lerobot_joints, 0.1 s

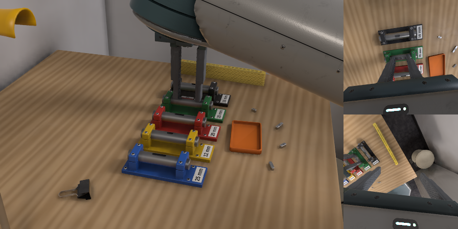R joints 118 1 -106 49 -59 97 -133, 707 9 1024, 0 0 -100, 0 -100 0, 128. L joints 112 36 -115 84 109 -81 -6, 684 265 848, 0 0 -100, -76 -65 0, 36. Torso joints 518. Camera 67 727 1259, 71 -48 -52, -56 -83 0
{"right_j1.pos": 118.0, "right_j2.pos": 0.7, "right_j3.pos": -105.9, "right_j4.pos": 49.2, "right_j5.pos": -59.2, "right_j6.pos": 97.3, "right_j7.pos": -133.4, "right_grip.pos": 100, "left_j1.pos": 111.8, "left_j2.pos": 36.0, "left_j3.pos": -115.1, "left_j4.pos": 84.3, "left_j5.pos": 108.6, "left_j6.pos": -80.6, "left_j7.pos": -6.3, "left_grip.pos": 28, "t1.pos": 517.8}

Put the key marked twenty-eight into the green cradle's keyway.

{"right_j1.pos": 118.0, "right_j2.pos": 0.7, "right_j3.pos": -105.9, "right_j4.pos": 49.3, "right_j5.pos": -59.2, "right_j6.pos": 97.3, "right_j7.pos": -133.4, "right_grip.pos": 100, "left_j1.pos": 112.3, "left_j2.pos": 36.0, "left_j3.pos": -114.8, "left_j4.pos": 84.2, "left_j5.pos": 108.7, "left_j6.pos": -81.1, "left_j7.pos": -6.4, "left_grip.pos": 28, "t1.pos": 517.9}
